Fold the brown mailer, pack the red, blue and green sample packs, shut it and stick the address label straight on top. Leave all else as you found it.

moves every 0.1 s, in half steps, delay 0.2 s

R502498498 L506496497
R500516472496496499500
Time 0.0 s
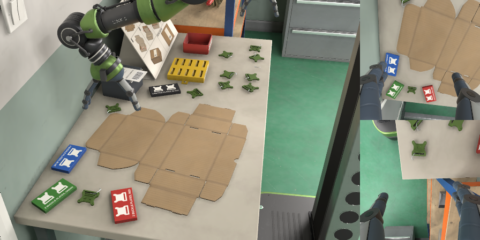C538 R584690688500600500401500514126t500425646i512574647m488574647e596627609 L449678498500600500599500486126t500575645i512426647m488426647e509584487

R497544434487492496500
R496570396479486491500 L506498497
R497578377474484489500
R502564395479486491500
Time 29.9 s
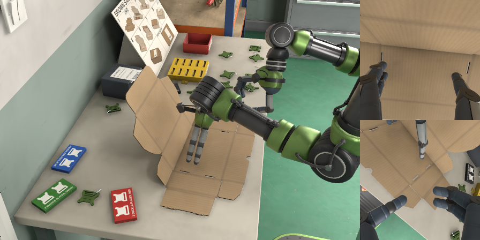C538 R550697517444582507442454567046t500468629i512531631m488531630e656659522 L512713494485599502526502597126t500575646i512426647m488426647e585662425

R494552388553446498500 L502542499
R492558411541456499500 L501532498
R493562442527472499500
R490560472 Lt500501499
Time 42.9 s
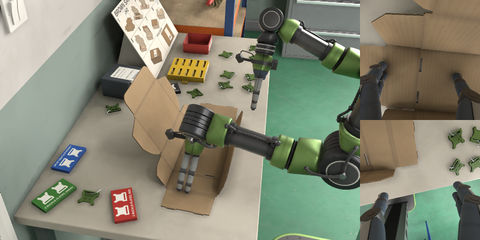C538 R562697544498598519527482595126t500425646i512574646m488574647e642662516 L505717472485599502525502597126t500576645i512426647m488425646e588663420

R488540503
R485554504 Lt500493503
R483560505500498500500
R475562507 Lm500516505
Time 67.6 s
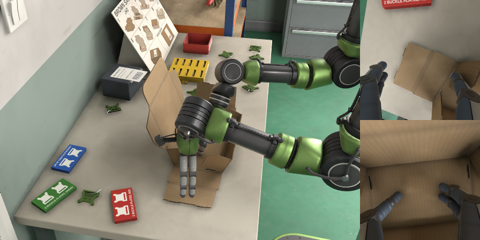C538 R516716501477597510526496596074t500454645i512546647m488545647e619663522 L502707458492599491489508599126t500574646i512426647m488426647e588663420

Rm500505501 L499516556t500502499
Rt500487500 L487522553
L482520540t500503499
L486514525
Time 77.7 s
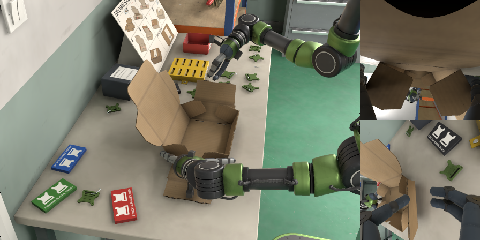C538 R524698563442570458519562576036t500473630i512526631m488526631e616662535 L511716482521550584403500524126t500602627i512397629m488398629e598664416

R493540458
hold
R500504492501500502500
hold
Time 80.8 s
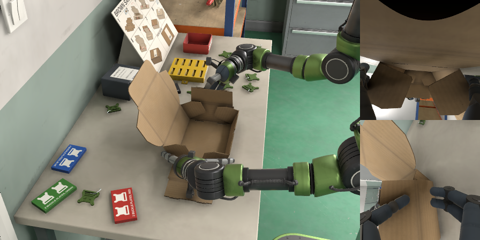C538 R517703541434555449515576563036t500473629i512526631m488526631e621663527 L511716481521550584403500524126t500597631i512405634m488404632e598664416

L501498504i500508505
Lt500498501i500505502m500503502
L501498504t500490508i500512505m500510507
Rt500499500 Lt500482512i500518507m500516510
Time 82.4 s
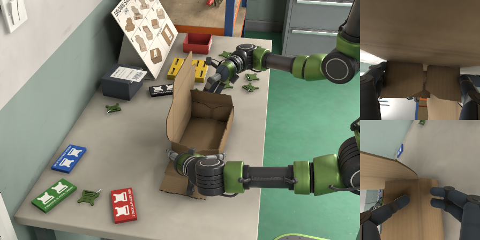C538 R517703541434555449515577562035t500473629i512526631m488526631e621663528 L511715484520550584403500523126t500587639i512429646m488426646e598664416

L502498506500500500500t500496502m500497499
Li500506502
L504498505t500497502i500506502m500498499
Lm500498499
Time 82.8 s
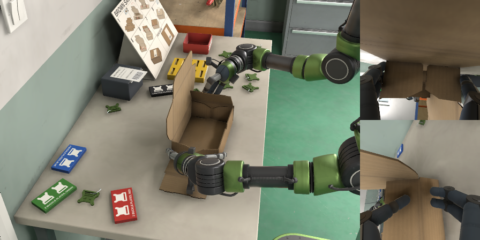C538 R517703542434555449515577562035t500474629i512526631m488526631e621663528 L511715484520550584403500523126t500587638i512429645m488423645e598664416

Li500505502
Rt500497502
hold
Li500505501
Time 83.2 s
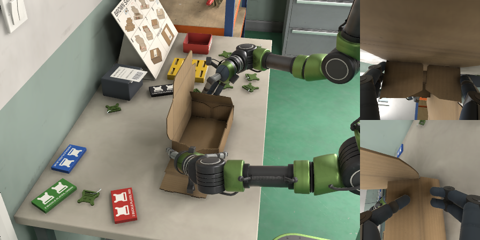C538 R517703542434555449515577562035t500474629i512526631m488526631e621663528 L511715485520550584403500523126t500588638i512429646m488421644e598664416

hold
Lt500498501i500502501
Lt500499500i500500501
Rt500498500 Lt500501499i500498500m500498499
Lt500502499
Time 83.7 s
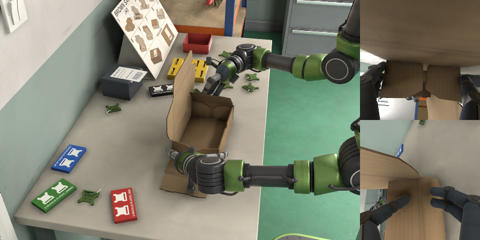C538 R517703542434555449515577562036t500473630i512526631m488526631e621663528 L511715485520550584403500523126t500588638i512428645m488421644e598664416

hold
hold
hold
R500508494510506499500t500500501 Lt500498501
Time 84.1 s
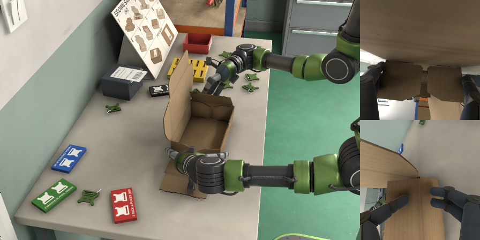C538 R517703541434555449515577562037t500472630i512526631m488526631e621663528 L511715485520550584403500523126t500591636i512426645m488419643e598664416

R501516487520514499500t500500501 Li500501501
R500518484534514497500t500501500 Lt500498501
R500516484544512494500 Lt500498501
R499516488552508492500t500502499
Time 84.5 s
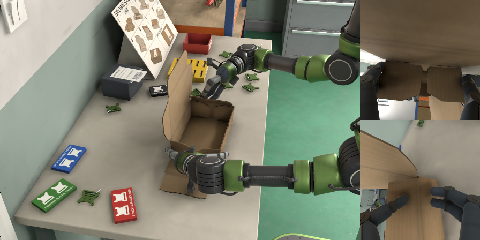C538 R517704541432558456518572566038t500471630i512526631m488526631e623663526 L511715485520550584403500523126t500590636i512426645m488418643e598664416

R499518490554506494500t500502499 Li500502501
R500520492554504494500 Lt500498502m500501500
R500520492554504494500t500502500
R500522494554504494500 Lt500497502i500503501
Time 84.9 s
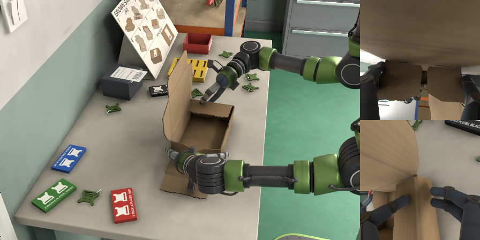C538 R516707539433570477524550583037t500472629i512526631m488526631e629663521 L511715485520550584403500523126t500590636i512425646m488418643e598664416

R500524494556502493500
R500524494556502491500 Lt500497501
R500522492553500490500
R497522490553500490500
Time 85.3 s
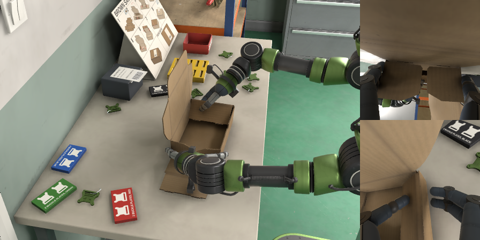C538 R516711538435576501527522594036t500473629i512526631m488526631e635663519 L511715485520550584403500523126t500590637i512426646m488419643e598664416

R497524488551500488500
R497518490537500492500t500501501 Lt500495503i500505502m500502501
Lt500493504i500508503m500504502
R501502498 Lt500491505i500509503m500506503
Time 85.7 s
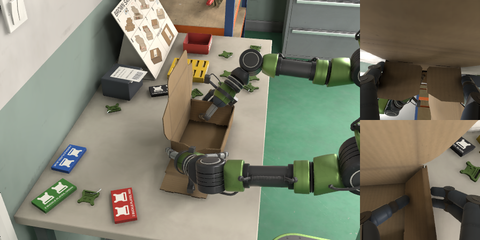C538 R516715537441577524528491596035t500473629i512526631m488526631e637663520 L511715485520550584403501523126t500589637i512426646m488419642e598664416

Lt500492504m500505502
Lm500503501
Lt500494503i500507502
R502500501m500493500 Lm500501500
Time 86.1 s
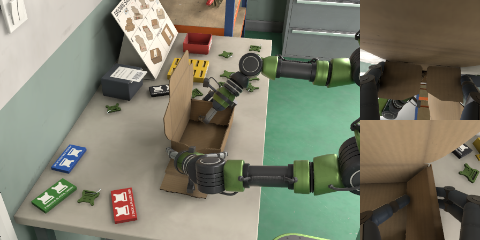C538 R515715537441576528528486595035t500474630i512526631m488526631e638663521 L511715485520550584403500523126t500588638i512427646m488422644e598664416

R503502503501500502500m500488500 Lt500493504i500508503
R504502505501500504500m500488500 Li500509503m500501501
R503502503499500504500t500507497i500496498m500499498 Lt500492504i500510503m500502501
R502500501t500513493i500491496m500496496
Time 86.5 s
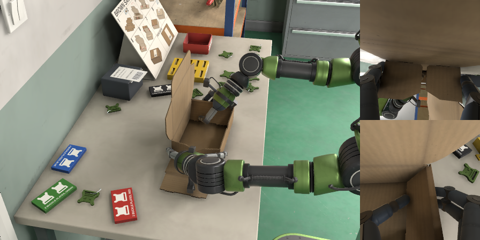C538 R516715537441576528528486595033t500473630i512526631m488521631e638663521 L511715485520550584403500523126t500587638i512427646m488422644e598664416

R501500502497500503500t500518490i500488495m500492494 Lt500493504i500508503m500502501
R501498504496500501500t500510495i500493497m500493496 Lt500494503i500509503
R501498504496500501500t500504500i500492498m500492497
R501498504496500501500t500505500i500491498m500491497 Lm500501501
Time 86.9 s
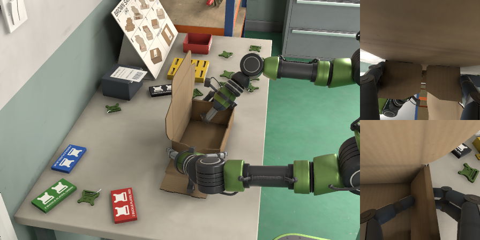C538 R516716538440575527528487595018t500484625i512521628m488518629e638663520 L511715485520550584403500523126t500587638i512427646m488422644e598664416

R502498501i500492498m500492497
Rt500504499i500495498m500494498
Rm500495497
Rt500507498i500493497m500492497
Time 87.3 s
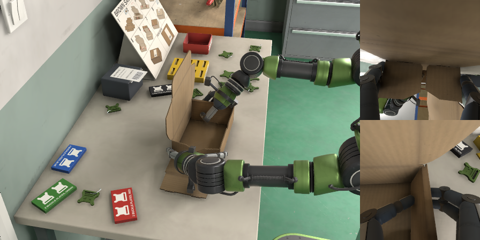C538 R516716538439575526528490596018t500483627i512519629m488517629e638663520 L511715485520550584403500523126t500587638i512427646m488421644e598664416

Lt500495503m500501500
Ri500492497 Li500508503
R501500502495500504500t500508497i500491496m500491495
R501500502487500506500t500510496i500490495m500489494
R501500502479500508500t500511495i500489495m500488494
R501500502477500508500
R502500501476502511500t500512495i500489495m500488494
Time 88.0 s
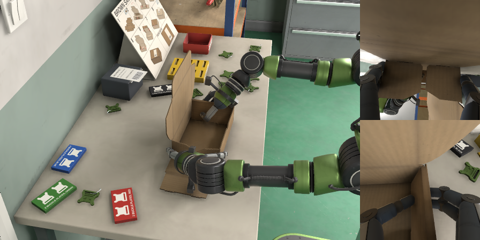C538 R516716538438575523528493596017t500483627i512518629m488516630e638663520 L511715485520550584403500523126t500587638i512427646m488422644e598664416

R502500501476502511500i500490495
R502500501481502507500
hold
hold
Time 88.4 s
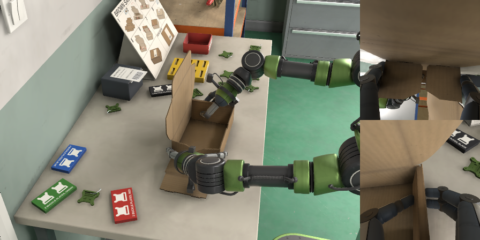C538 R516715538434574514528507596015t500484628i512515629m488516629e638663519 L511715485520550584403500523126t500587638i512427646m488422644e598664416

hold
R501500498490500503500t500511494i500491496m500487494
R502500499483500507500
R502500499477500508500
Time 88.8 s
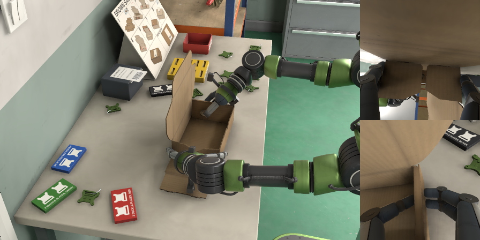C538 R516716539434574511528512595011t500486628i512514628m488515629e638663519 L511715485520550584403500523126t500587638i512427646m488422644e598664416

R502500499473500507500
R502500499473500507500t500508496m500487495
R502500499473500507500t500507497i500494498m500487496
Ri500495498m500489497
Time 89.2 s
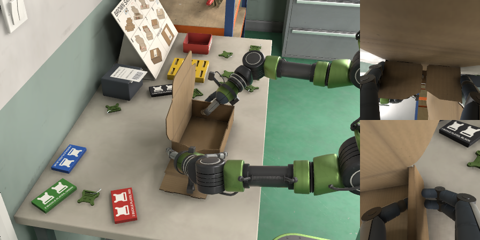C538 R516716539431572503527522594007t500489627i512511627m488514628e636663518 L511715485520550584403500523126t500587638i512427646m488422644e598664416

Ri500497499 Li500509503
Rt500507496i500498499m500490497
hold
Rt500506496i500499499m500491497
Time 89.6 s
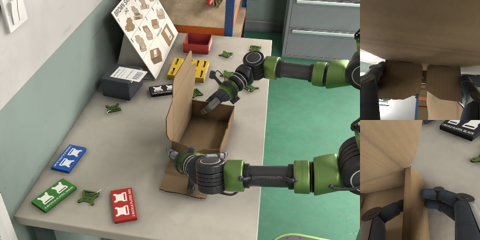C538 R516715539429570495526532591008t500487629i512510627m488514629e635663519 L511715485520550584403500523126t500587638i512427646m488422644e598664416

Rt500506497
R499500496506502500500t500505497i500501500m500492498
R499500496520502499500t500504498
R499500496534502495500t500503498i500501501m500493498
R499500498544502494500t500502499
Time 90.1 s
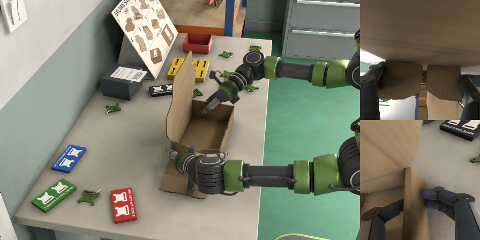C538 R516715539429571497526531591008t500487629i512510627m488515629e635663518 L511715485520550584403500523126t500587638i512427646m488422644e598664416

R501502498549502497500
R502506499551502505500t500502499i500498500m500494498
R501508498542500511500m500495499
R501512498529500517500t500502500i500497499 Lt500495503m500502501
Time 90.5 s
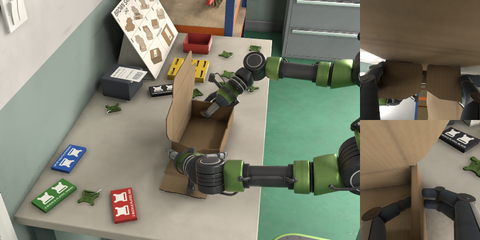C538 R516716539431571515528506596006t500488629i512511628m488512629e639663518 L511715485520550584403500523126t500587638i512427646m488422644e598664416

R501516498515500519500m500497500
R503522497509500518500t500505497i500498500
R504524499507500519500m500497500 Li500507502
R504526499t500505497 Lt500495502m500499500
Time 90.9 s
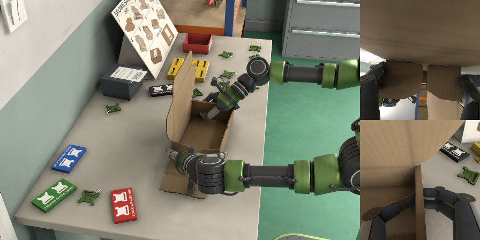C538 R516716539427564525528494596006t500488629i512511629m488510629e642662518 L511715485520550584403500523126t500588638i512428647m488423644e598663416

R503526497507498519500 Lt500496502i500506502
Li500505502
R505526495497502513500 Lt500495503i500506502m500501500
R505524495491506506500 Lt500494503
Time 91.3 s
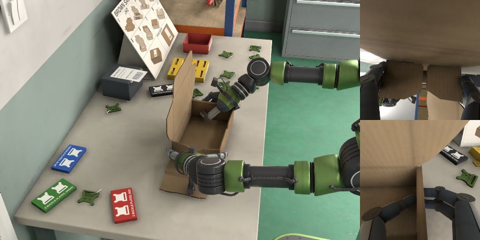C538 R515715540426562527526490596005t500488629i512512630m488509629e642662518 L511715485520550584403500523126t500588637i512428647m488422644e598663416

R505520495490506503500
R505514495492504502500 Lt500493504i500507502m500501501
R503510497501500504500 Lt500492504i500509502m500503501
Lt500491505i500510503m500504502
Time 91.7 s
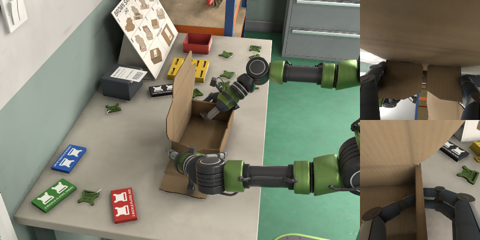C538 R516716540429566525528493596005t500488629i512511630m488510630e642662519 L511715485520550584403501523126t500588637i512428646m488423644e598664416

Lt500492504
Lt500494504i500508503m500501501
Lt500496502i500506502m500499499
Lm500499499
Lt500497502i500504502
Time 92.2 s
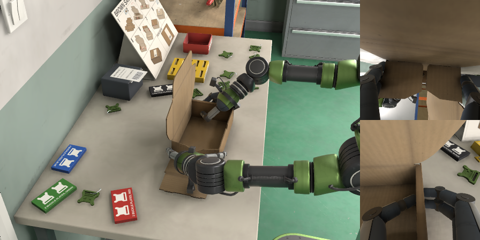C538 R516716540429566525527493596005t500488629i512512630m488510630e642662519 L511715485520550584403500523126t500588637i512428646m488423644e598664416

Lt500499501i500501501
L500498500t500501500i500499500
Lt500502499i500498500m500498500
L499498498t500503497i500497499m500496498
Lt500504496i500496498m500495497
L501498496t500510493i500483488m500487491
Lt500506496i500483489m500488492
L500498494t500501499i500487491m500491494
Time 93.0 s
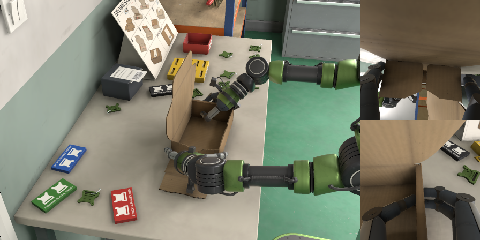C538 R516716540429566525527493596005t500488629i512512630m488510630e642662519 L511715485520550584403500523126t500593634i512423645m488418642e598664416

L496498485t500496502i500494496
L492496471t500497502
L489494459
L487490452
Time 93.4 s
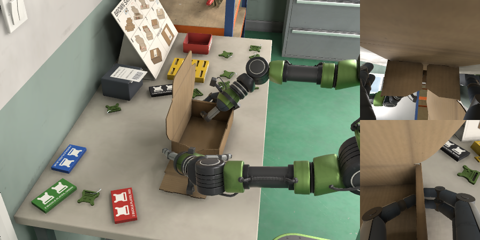C538 R516716540429566525527493596005t500488629i512512630m488510630e642662519 L511714483520550584403500523126t500595632i512408635m488408635e598664416

L483484446500502500500
L477478440500506500500
L474470435500508500500
L474468435500510500500
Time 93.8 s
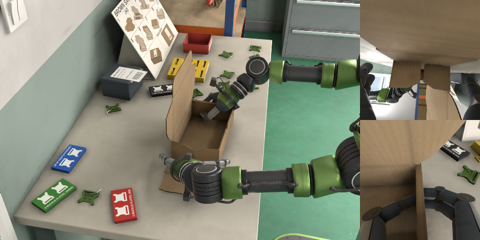C538 R516716540429566525527493596005t500488629i512512630m488510630e642662519 L508713475521550584403500524126t500594633i512407635m488408635e597664417

L481476453
hold
L498496492
hold
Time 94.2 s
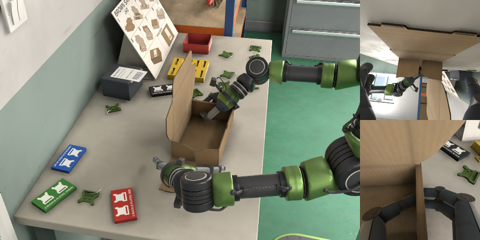C538 R516716539429566525527493596005t500488629i512512630m488510630e642662519 L504708465524550583404500528126t500594633i512407634m488408635e592663416

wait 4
L504496501
hold
hold
hold
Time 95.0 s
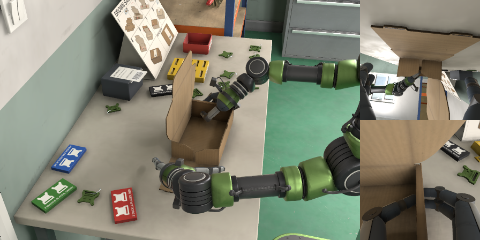C538 R516716539429566525527493596005t500488629i512512630m488510630e642662519 L504708465525550583404500528126t500594633i512407634m488408635e592663416

hold
Lt500499500
Lt500495503i500504503m500504503
Lt500489508i500511508m500511508
Lt500484511i500516511m500516511
Lt500486509i500515509m500515509
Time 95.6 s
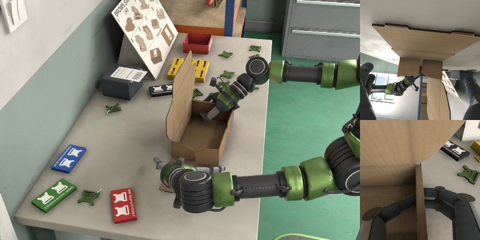C538 R516716539429566525527493596005t500488629i512512630m488510630e642662519 L504708465525550583404500528126t500591635i512409636m488409636e592663416

hold
hold
hold
hold
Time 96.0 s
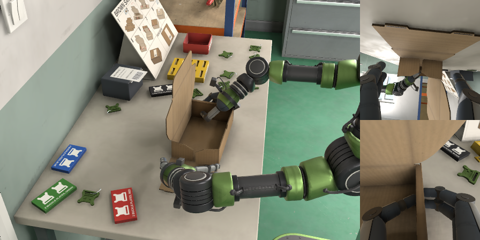C538 R516716539429566525527493596005t500488629i512512630m488510630e642662519 L504708465525550583404500528126t500576645i512425646m488425646e592663416

L499490490485522523500t500491500i500508500m500508500
L497482480473544545500t500487500i500513500m500512500
L495474474461562564500t500488500i500512500m500511500
L497474472459568569500t500488500i500511500m500511500
L497472472459570571500t500488500i500512500m500511500
